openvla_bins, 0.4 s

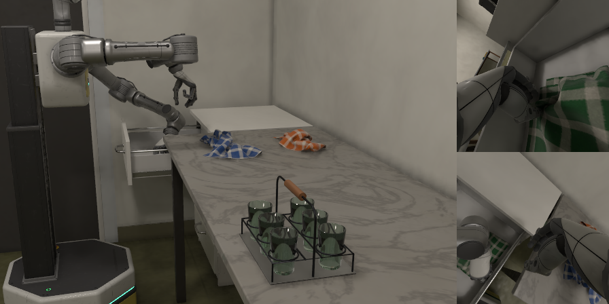R -207 -220 2271, -23 95 19, 93 16 34, 29, tips 15 28 134, 26 74 135, 7 74 136, -11 43 71. L -303 65 2397, 16 99 6, 66 -15 74, 28, tips 15 -29 135, 25 -73 135, 7 -73 135, -11 -44 70. Base. Camera 1319, 0 -96 -26

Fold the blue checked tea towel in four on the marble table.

128 128 128 128 128 128 72 128 128 128 128 128 128 128 128 128 128 128 128 127 113 127 128 128 128 70 128 128 128 128 129 128 128 128 128 128 128 128 128 128 128
